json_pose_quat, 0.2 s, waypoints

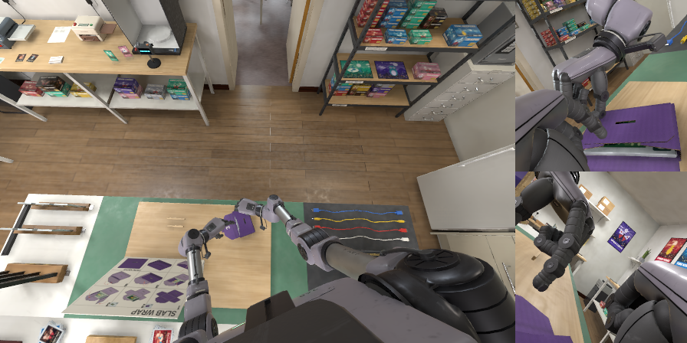R 364 45 53, 34 48 -81, 47 66 59, 6, tips 15 20 108, 22 42 64, 5 40 64, -11 38 59, -27 36 54. L 284 127 65, -12 -27 -95, -51 84 -18, 49, tips 15 -3 123, 25 -91 126, 5 -44 74, -11 -40 66, -27 -38 59. Base. Camera 210 -20 1026, 31 -12 -94, -36 -93 0
{"right": {"position": [0.364, 0.045, 0.053], "rotation": [0.093, 0.288, 0.907, 0.294], "gripper": 0.006, "thumb": [0.015, 0.020, 0.108], "index": [0.022, 0.042, 0.064], "middle": [0.005, 0.040, 0.064], "ring": [-0.011, 0.038, 0.059], "little": [-0.027, 0.036, 0.054]}, "left": {"position": [0.284, 0.127, 0.065], "rotation": [0.093, 0.253, -0.956, 0.119], "gripper": 0.049, "thumb": [0.015, -0.003, 0.123], "index": [0.025, -0.091, 0.126], "middle": [0.005, -0.044, 0.074], "ring": [-0.011, -0.040, 0.066], "little": [-0.027, -0.038, 0.059]}, "base": [0.000, 0.000, 0.000]}

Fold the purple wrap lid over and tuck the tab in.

{"right": {"position": [0.362, 0.046, 0.054], "rotation": [0.093, 0.289, 0.906, 0.296], "gripper": 0.008, "thumb": [0.015, 0.018, 0.108], "ring": [-0.011, 0.037, 0.059], "little": [-0.027, 0.036, 0.055]}, "left": {"position": [0.286, 0.130, 0.064], "rotation": [0.079, 0.232, -0.963, 0.108], "gripper": 0.036, "thumb": [0.016, -0.014, 0.110], "index": [0.024, -0.083, 0.117], "little": [-0.027, -0.037, 0.058]}}
